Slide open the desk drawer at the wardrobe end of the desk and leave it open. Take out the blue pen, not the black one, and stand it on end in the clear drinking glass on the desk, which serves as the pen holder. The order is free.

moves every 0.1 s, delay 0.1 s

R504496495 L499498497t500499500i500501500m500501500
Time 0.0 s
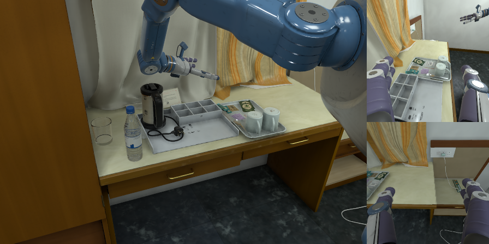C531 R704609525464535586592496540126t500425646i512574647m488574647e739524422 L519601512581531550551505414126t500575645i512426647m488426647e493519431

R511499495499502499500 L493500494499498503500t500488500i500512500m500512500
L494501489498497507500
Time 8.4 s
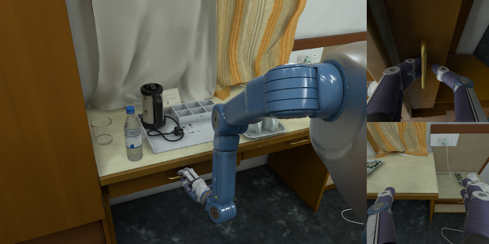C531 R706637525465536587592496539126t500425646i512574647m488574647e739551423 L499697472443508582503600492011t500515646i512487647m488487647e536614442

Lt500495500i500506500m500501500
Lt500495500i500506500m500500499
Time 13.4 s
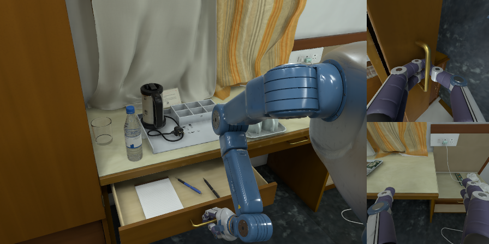C531 R705637525465536587592496539126t500425646i512574647m488574647e739551423 L521696416457565563524575439000t500504643i512498645m488497645e536614442

Lt500517502i500483502m500485501
Lt500513501m500488501
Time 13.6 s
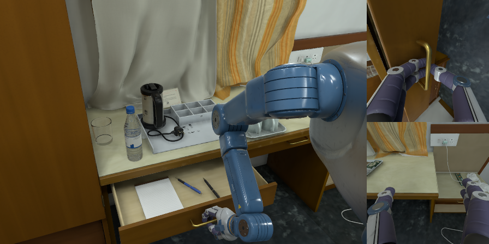C531 R706637525465536587592496539126t500425646i512574647m488574647e739551423 L521695416457565563524575439006t500513645i512490646m488490646e536614442

Lt500504500i500494500m500494500
hold
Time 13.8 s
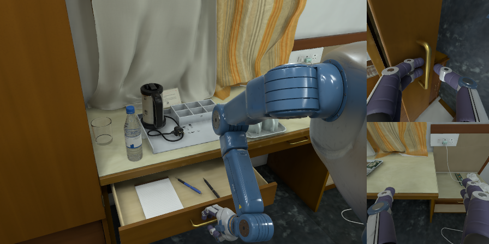C531 R706637525465536587592496539126t500425646i512574647m488574647e739551423 L521695416457565563524575439020t500521645i512484646m488483647e536614441

Lt500499500i500496501
Li500495501
hold
Lt500499500m500501500
Li500495502
hold
Li500494502
hold
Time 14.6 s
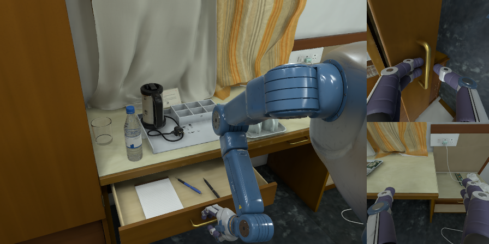C531 R706637525465536587592496539126t500425646i512574647m488574647e739551423 L521695415457565563524575439019t500519645i512484646m488482647e536614441

hold
L502495495i500493501
L507487488
L511483483i500496501
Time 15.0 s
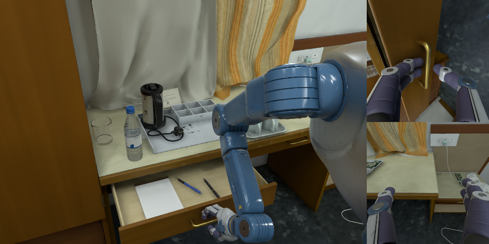C531 R706637525465536587592496539126t500425646i512574647m488574647e739551423 L521695415457565563524576439019t500519645i512483646m488482647e536614441

L512484483i500502500
L508489487i500504499
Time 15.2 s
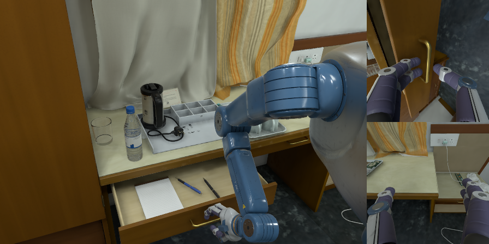C531 R705637525465536587592496539126t500425646i512574647m488574647e739551423 L524691412457565563524575439022t500519645i512478647m488482647e538616441

L504495493
hold
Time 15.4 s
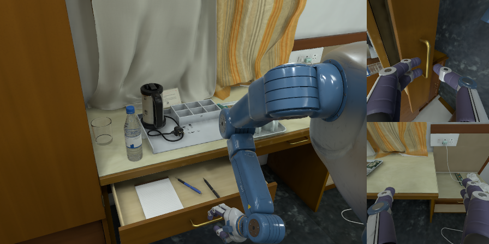C531 R706637525465536587592496539126t500425646i512574647m488574647e739551423 L526689409457565563524575439021t500519645i512480647m488482647e541617440

hold
L500499499
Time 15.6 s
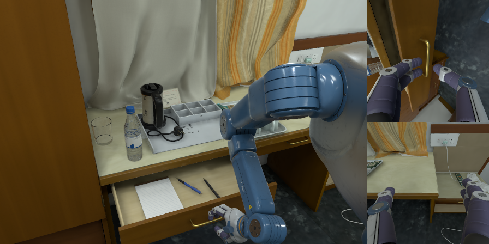C531 R705637525465536587592496539126t500425646i512574647m488574647e739551423 L526688409457565563524575439021t500519645i512481647m488482647e542617440

hold
Lt500503502i500497501m500496501
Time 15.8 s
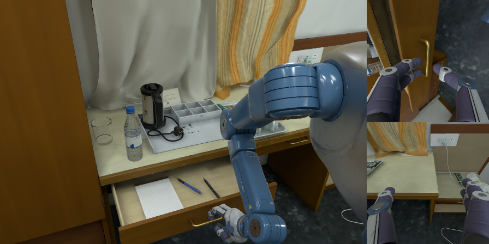C531 R706637525465536587592496539126t500425646i512574647m488574647e739551423 L526688409457565563524575439020t500519645i512481646m488482647e542617440

Lt500516505i500483504m500482504
Lt500534505i500463504m500467504
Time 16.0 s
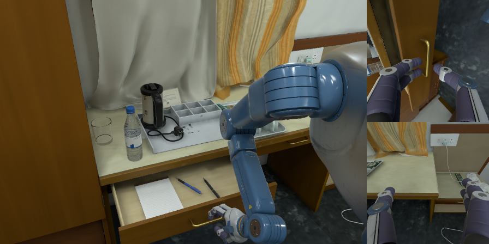C531 R706637525465536587592496539126t500425646i512574647m488574647e739551423 L526688409457565563524575439024t500521646i512480647m488480647e542617440

L500500499t500546500i500456501m500453500
Lt500539496i500461496m500464497
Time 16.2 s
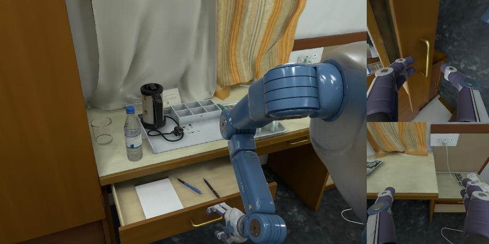C531 R706637525465536587592496539126t500425646i512574647m488574647e739551423 L526688409457565563524575439066t500542651i512458651m488459651e542617440

Lt500523495i500476495m500474495
Lt500512496
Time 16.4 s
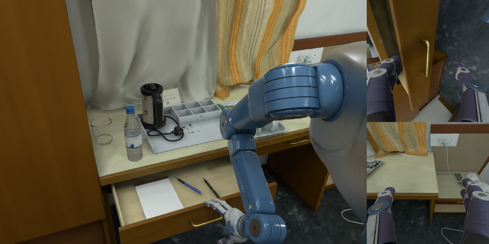C531 R706637525465536587592496539126t500425646i512574647m488574647e739551423 L526688409457565563524575439117t500568648i512433649m488435649e542617440

Lt500506498m500494498
Lt500504499
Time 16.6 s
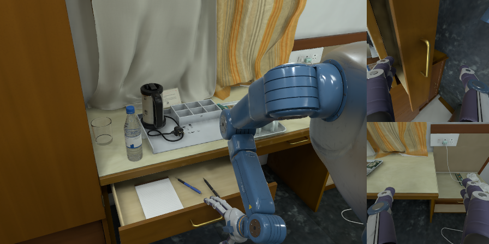C531 R706637525465536587592496539126t500425646i512574647m488574647e739551423 L526688409457565563524575439126t500574646i512427647m488427647e542617440

Lt500499500i500502500m500502500
L499497502498501501500t500487500i500512500m500512500
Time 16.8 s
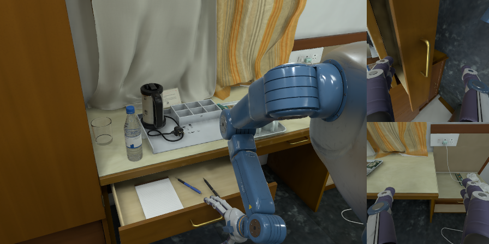C531 R706637525465536587592496539126t500425646i512574647m488574647e739551423 L526688409457565563524575439126t500576645i512426647m488426647e542617440

L499493507494501501500
L498490512490502502500t500489499i500510499m500511499
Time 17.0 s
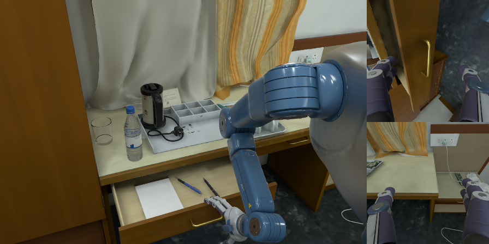C531 R706637525465536587592496539126t500425646i512574647m488574647e739551423 L525687410457566562523574437117t500568646i512434647m488434647e541617441

L497489516487503503500t500493499i500510499m500510499
L496490517486504504500t500494500i500511500m500511500
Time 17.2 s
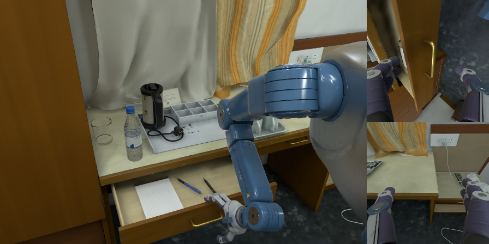C531 R706637525465536587592496539126t500425646i512574647m488574647e739551423 L525685413457570557521569431105t500562645i512440647m488440647e540611445

L496492515486505504500t500494500i500512500m500512500
L497494513486505503500t500494500i500512498m500513498
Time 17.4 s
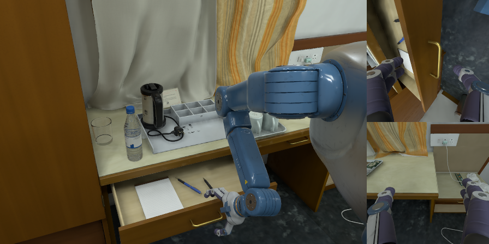C531 R706637525465536587592496539126t500425646i512574647m488574647e739551423 L524684416457574551517562423094t500558645i512447647m488447647e538603450

L498494512485505503500t500493500i500512494m500512494
L498494512485505503500t500492500i500513488m500513488
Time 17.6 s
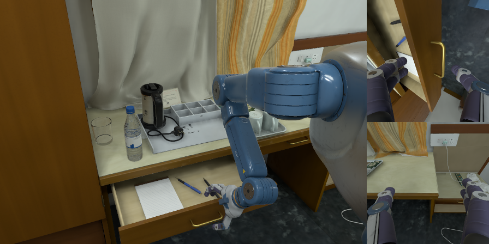C531 R705637525465536587592496539126t500425646i512574647m488574647e739551423 L524683419457578545512554417082t500555645i512455645m488455645e536594454

L498494511485505502500t500491499i500513486m500512486
L498494509486505502500t500491496i500511490m500511490
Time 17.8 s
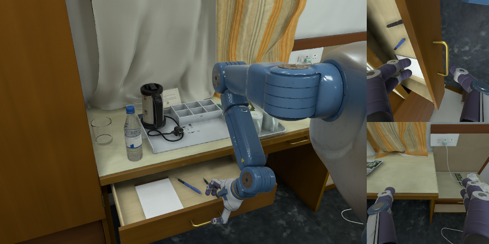C531 R706637525465536587592496539126t500425646i512574647m488574647e739551423 L523681422457582537508545411069t500550645i512464638m488464638e536586457

L498492507486506502500t500491492i500510495m500510495
L498491507486506501500t500490489i500510499m500510499
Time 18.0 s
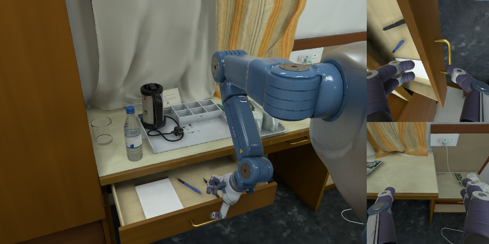C531 R705637525465536587592496539126t500425646i512574647m488574647e739551423 L523680424457585530504535407056t500544643i512470631m488471631e535577458

L498491507486507500500t500488488i500506500m500506500
L498491508486507500500t500490492i500505500m500505500
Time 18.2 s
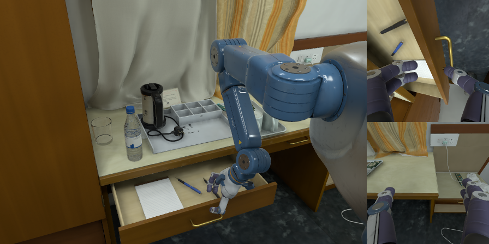C531 R706637525465536587592496539126t500425646i512574647m488574647e739551423 L523678425458588524499526403043t500537636i512476631m488476631e534569459

L498490509487508499500t500492496i500503500m500503500
L498490511488509498500t500494499
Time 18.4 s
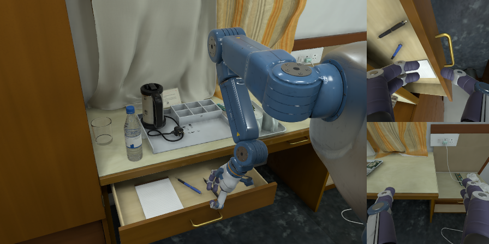C531 R705637525465536587592496539126t500425646i512574647m488574647e739551423 L522676427459590517494516401034t500530630i512478631m488479631e531561458

L497492511490511497500t500495500
L496494514492512496500t500496499
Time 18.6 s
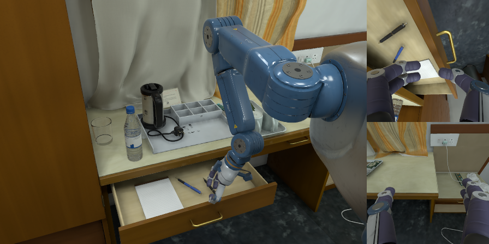C531 R706637525465536587592496539126t500425646i512574647m488574647e739551423 L522674430462592512487508401030t500527630i512480631m488480631e528553457

L495496517493513496500t500495499i500502499m500502499
L493499520494513496500t500498500i500501500m500501500
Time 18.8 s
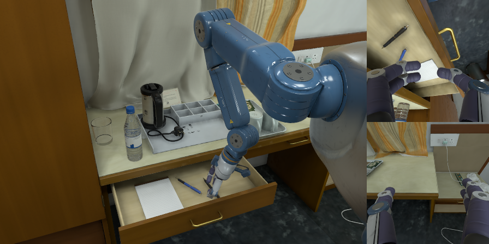C531 R706637525465536587592496539126t500425646i512574647m488574647e739551423 L522673433466593510479503402027t500524629i512480631m488480631e521548453

L491502521495514495500t500498499i500503499m500503499
L489506522496514495500t500501500i500501500m500499500
